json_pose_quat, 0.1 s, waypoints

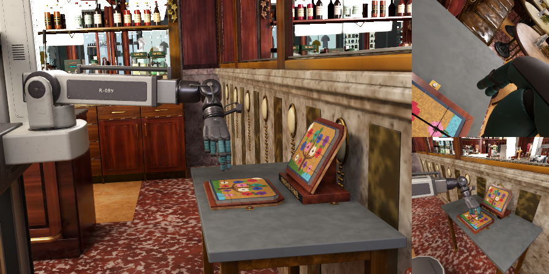R 559 -251 125, 0 0 -100, -6 -100 0, 80, tips 15 -1 122, 24 94 122, 7 95 123, -8 32 78, -18 32 71. Base. Camera 311 -1484 410, 16 97 -16, 99 -17 -4
{"arm": {"position": [0.559, -0.251, 0.125], "rotation": [0.000, 0.999, -0.032, 0.001], "gripper": 0.080, "thumb": [0.015, -0.001, 0.122], "index": [0.024, 0.094, 0.122], "middle": [0.007, 0.095, 0.123], "ring": [-0.008, 0.032, 0.078], "little": [-0.018, 0.032, 0.071]}, "base": [0.000, 0.000, 0.000]}

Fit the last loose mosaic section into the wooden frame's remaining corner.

{"done": true}
